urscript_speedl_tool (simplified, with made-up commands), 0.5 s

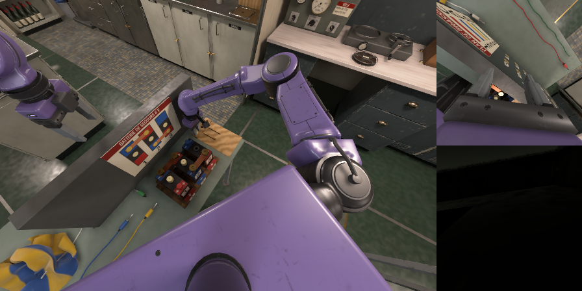R -116 630 422, 0 100 0, 51 0 86, 20. L -384 343 245, 0 100 0, 2 0 100, 66. Base. Head -27 62. Camera 666, 0 88 47, 100 0 0

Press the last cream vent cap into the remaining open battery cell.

right: speedl(in_tool([-0.051, -0.056, -0.191, 0.01, 0.00, 0.03]), a=5)
right: rq_move(230)
left: speedl(in_tool([0.000, 0.000, 0.000, 0.00, 0.00, 0.00]), a=5)
left: rq_move(76)
set_base([0.000, 0.000, 0.000])
set_head([0.00, 0.00])
